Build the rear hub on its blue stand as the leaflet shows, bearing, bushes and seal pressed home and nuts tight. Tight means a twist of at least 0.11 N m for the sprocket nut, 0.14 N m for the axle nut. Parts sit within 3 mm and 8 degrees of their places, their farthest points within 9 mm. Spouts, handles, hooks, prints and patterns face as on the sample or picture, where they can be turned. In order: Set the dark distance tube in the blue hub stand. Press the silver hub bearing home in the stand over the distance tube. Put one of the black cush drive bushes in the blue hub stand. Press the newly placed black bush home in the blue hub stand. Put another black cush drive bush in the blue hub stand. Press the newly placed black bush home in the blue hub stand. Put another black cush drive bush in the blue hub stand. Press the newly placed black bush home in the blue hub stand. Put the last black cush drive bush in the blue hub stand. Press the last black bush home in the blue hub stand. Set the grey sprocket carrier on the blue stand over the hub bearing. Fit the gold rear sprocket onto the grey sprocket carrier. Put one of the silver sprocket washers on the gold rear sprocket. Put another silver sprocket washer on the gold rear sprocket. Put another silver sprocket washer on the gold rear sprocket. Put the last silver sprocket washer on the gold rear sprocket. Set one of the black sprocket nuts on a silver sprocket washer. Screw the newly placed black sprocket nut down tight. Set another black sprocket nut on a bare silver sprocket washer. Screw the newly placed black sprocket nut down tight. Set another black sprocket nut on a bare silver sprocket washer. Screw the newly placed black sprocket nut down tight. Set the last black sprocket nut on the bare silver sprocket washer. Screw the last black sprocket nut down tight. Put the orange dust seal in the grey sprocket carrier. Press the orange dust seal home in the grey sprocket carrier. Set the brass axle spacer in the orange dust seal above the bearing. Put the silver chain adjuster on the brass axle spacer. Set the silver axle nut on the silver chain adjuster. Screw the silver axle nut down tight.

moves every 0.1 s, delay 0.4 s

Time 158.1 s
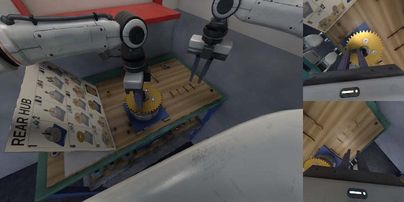C552 R550585344500600500590500456024e613524303 L489592318500600500484500599026e428517275 E476552

L500500500500446500500
L501500500500446500500
L500500500499446500500e504491498
L500500500500446500500
L500500500500446500500e504489497
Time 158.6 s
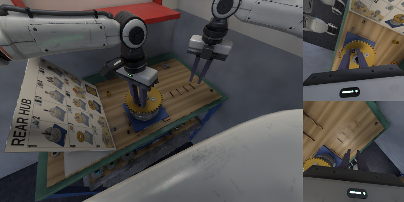C552 R550585344500600500590500456024e613524303 L489591317500600500406500535026e429513274 E476552

L500500500500446500500
L500500500500447500500
L500500500500451499500e505489497
L500500500500459500500
L500499500500476500500
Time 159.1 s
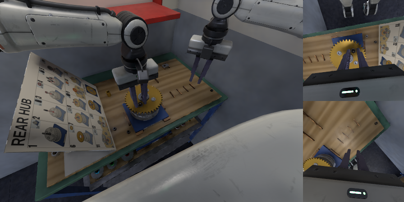C552 R550585344500600500590500456024e613524303 L489592317500600500422500437026e432508273 E476552

L500500500500492500500
hold
L500500500500500500474
hold
hold
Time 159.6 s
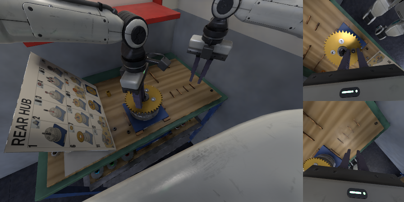C552 R550585344500600500590500456024e613524303 L489591317500600500481500402026e433504271 E476552

hold
hold
hold
hold
hold
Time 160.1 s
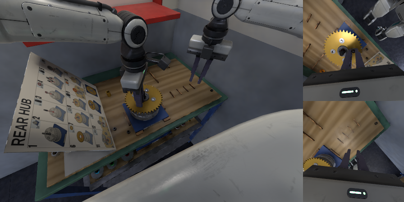C552 R550585344500600500590500456024e613524303 L489592317500600500482500402013e433504272 E476552

L500500500500518500500
L500500500500537500500
L500500500500547500500e495509502
L500500500500552500500
L500500500500554500500e496509503
L500500500500554500500
L500500500500554500500
L500500500500554500500e497509502
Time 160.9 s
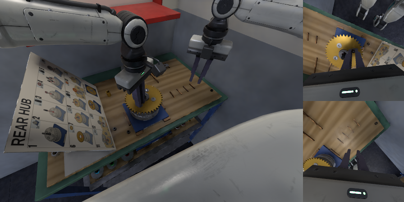C552 R550585344500600500590500456024e613524303 L489591317500600500431500427013e431508273 E476552

L500500500500554500500
L500500500500554500500e496508501
L500500500500554500500
L500500500500554500500e498506501
L500500500500554500500
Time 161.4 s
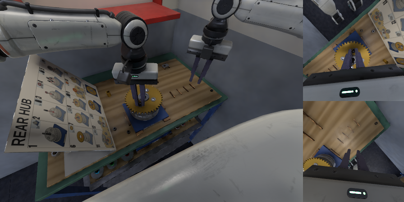C552 R550585344500600500590500456024e613524303 L489592317500600500401500512013e429513274 E476552

L500500500500554500500
L500500500500554500500e499506501
L500500500500554500500
L500500500500555500500
L500500500500555500500e499505501
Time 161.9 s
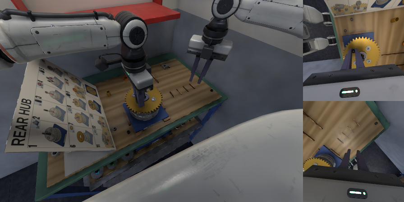C552 R550585344500600500590500456024e613524303 L489592317500600500470500595013e428518275 E476552

L500500500500554500500
L500500500500554500500
L500500500500554500500e499504500
L500500500500554500500
L500500500500554500500
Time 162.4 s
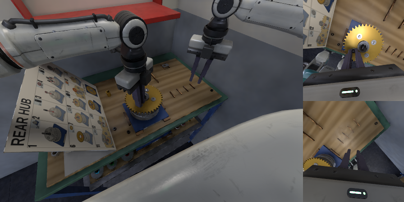C552 R550585344500600500590500456024e613524303 L489592317500600500568500573013e427522275 E476552

L500500500500553500500e499503500
L500500500500549500500
L500500500500542500513
L500500500500525500500
hold
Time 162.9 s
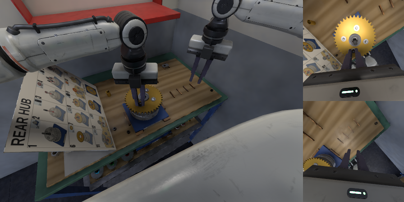C552 R550585344500600500590500456024e613524303 L489592317500600500598500479013e427524276 E476552

hold
L500500500500497500500
L500500500500486500500e499497499
L500500500500473500500
L500500500500460500500e500494499
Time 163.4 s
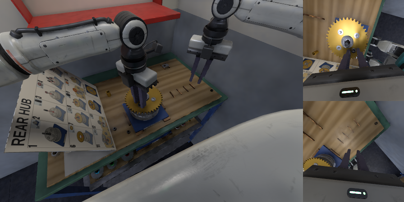C552 R550585344500600500590500456024e613524303 L489592317500600500575500434026e427525276 E476552

L500500500500451500500
L500500500500447500500
L500500500500447500500e500495499
L500500500500447500500
L500500500500447500500
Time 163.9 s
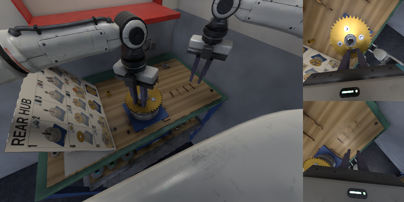C552 R550585344500600500590500456024e613524303 L489592317500600500597500478026e427523276 E476552

L500500500500447500500e501493499
L500500500500446500500
L500500500500446500500
L500500500499447500500e501495499
L500500500499447500500
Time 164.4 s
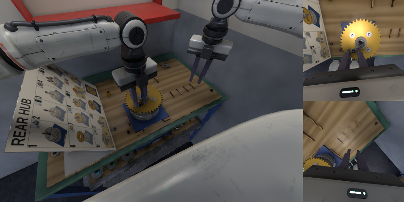C552 R550585344500600500590500456024e613524303 L489592317500600500570500572026e427521275 E476552

L500500500500447500500e502492499
L500500500500447500500
L500500499500447500500
L500500500500446500500e502491498
L500500500500446500500
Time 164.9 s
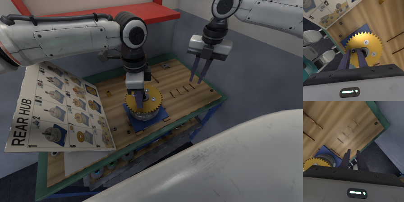C552 R550585344500600500590500456024e613524303 L489592317500600500475500597026e428517275 E476552

L500499500500447500500
L501500500500449500500e504491498
L500500500500456500500
L500500500500466500500
L500500500499481499500
